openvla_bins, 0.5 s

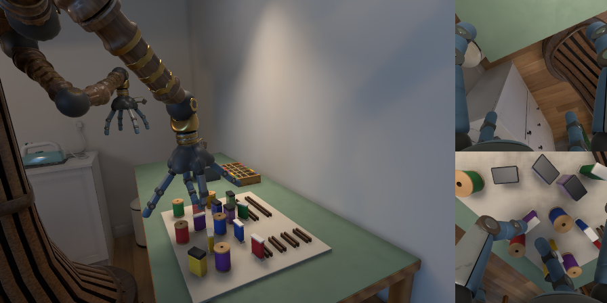R -89 148 699, 11 96 27, 50 18 -85, 24, tips 0 -21 179, 143 0 160, 0 22 179, -146 0 158. L -542 -121 1284, 5 97 24, 70 13 -70, 195, tips 0 110 179, 110 0 179, 0 -110 179, -110 0 179. Base. Camera 409, -5 -97 -24

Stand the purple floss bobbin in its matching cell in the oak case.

128 133 129 128 128 128 31 128 128 128 128 128 128 128 128 128 128 128 128 128 128 128 128 128 128 255 128 128 128 128 128 128 128 128 128 128 128 128 128 128 128
